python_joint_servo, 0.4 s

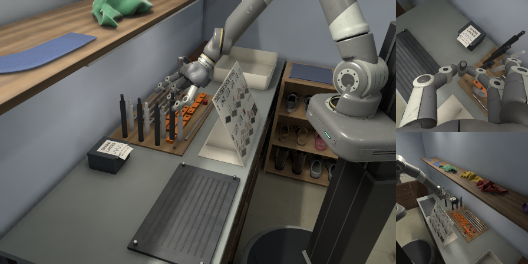R joints 62 32 29 119 58 24 -33, 599 -218 238, 61 21 -77, 33 -95 0, 17, tips 0 -21 176, 30 97 176, 0 19 177, -30 97 176. Torso joints 853. Base. Camera 676 863 820, -13 -83 -54, -99 12 5
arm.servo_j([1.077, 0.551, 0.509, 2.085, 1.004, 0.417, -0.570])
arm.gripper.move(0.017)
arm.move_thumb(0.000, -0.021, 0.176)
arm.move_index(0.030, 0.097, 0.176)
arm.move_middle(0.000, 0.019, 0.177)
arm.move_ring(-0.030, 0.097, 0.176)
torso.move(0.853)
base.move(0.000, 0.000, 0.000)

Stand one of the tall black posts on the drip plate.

arm.servo_j([0.920, 0.409, 0.528, 2.141, 1.040, 0.369, -0.382])
arm.gripper.move(0.002)
arm.move_thumb(0.000, -0.015, 0.173)
arm.move_middle(0.000, 0.009, 0.174)
